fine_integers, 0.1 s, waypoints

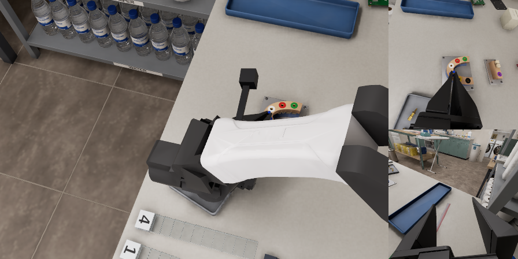R 282 -325 123, 93 28 -25, 35 -88 32, 75. L 389 67 55, -29 -69 -66, -92 39 1, 5. Camera 390 449 747, 15 -44 -88, -99 -14 -9
28178,-32477,12306,23461,7621,19090,7500,38932,6693,5524,13140,-19707,5829,468

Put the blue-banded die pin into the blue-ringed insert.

28175,-32471,12298,23462,7620,19090,7500,38886,6618,5422,13193,-19772,5814,35
